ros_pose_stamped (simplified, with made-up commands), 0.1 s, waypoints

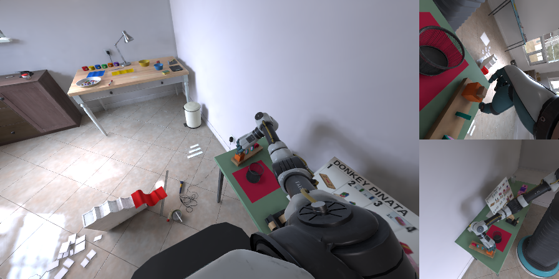R 472 -440 111, 34 6 -94, -18 98 0, 37, tips 15 11 124, 15 82 125, 6 44 74, -10 40 66, -22 39 60. Base. Head -25 46. Camera 65 -40 769, 63 -29 -72, -42 -91 0
pose: {position: {x: 0.4723, y: -0.4404, z: 0.1108}, orientation: {x: -0.087, y: 0.981, z: 0.015, w: 0.172}}
gripper: {position: 0.0371}
thumb: {thumb_x: 0.0152, thumb_y: 0.0108, thumb_z: 0.1243}
index: {index_x: 0.0151, index_y: 0.0823, index_z: 0.1250}
middle: {middle_x: 0.0062, middle_y: 0.0435, middle_z: 0.0742}
ring: {ring_x: -0.0099, ring_y: 0.0398, ring_z: 0.0659}
little: {little_x: -0.0215, little_y: 0.0386, little_z: 0.0597}
base: {forward: 0.0000, left: 0.0000, turn_left: 0.000}
head: {pan: -0.435, tilt: 0.803}

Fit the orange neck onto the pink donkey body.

pose: {position: {x: 0.4732, y: -0.4405, z: 0.0876}, orientation: {x: -0.081, y: 0.981, z: 0.014, w: 0.174}}
gripper: {position: 0.0276}
thumb: {thumb_x: 0.0162, thumb_y: 0.0208, thumb_z: 0.1243}
index: {index_x: 0.0161, index_y: 0.0713, index_z: 0.1250}
middle: {middle_x: 0.0062, middle_y: 0.0435, middle_z: 0.0722}
ring: {ring_x: -0.0099, ring_y: 0.0408, ring_z: 0.0639}
little: {little_x: -0.0205, little_y: 0.0396, little_z: 0.0577}
head: {pan: -0.423, tilt: 0.807}
